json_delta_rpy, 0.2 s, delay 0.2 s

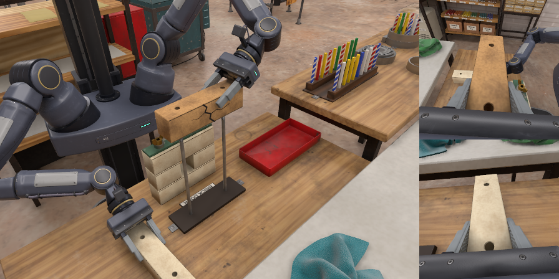R 568 -101 50, 86 16 -48, 18 -98 0, 57. L 479 155 365, 13 -86 -49, -99 -15 1, 57. Base. Camera 1056 -185 734, -70 39 -60, 52 85 -5

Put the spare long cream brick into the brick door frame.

{"right": {"position": {"x": 0.4, "y": 0.2, "z": 18.5}, "rotation": {"roll": 0.0, "pitch": -0.1, "yaw": 0.8}, "grip": 0.43}, "left": {"position": {"x": -3.2, "y": 17.0, "z": 10.5}, "grip": 0.43}}
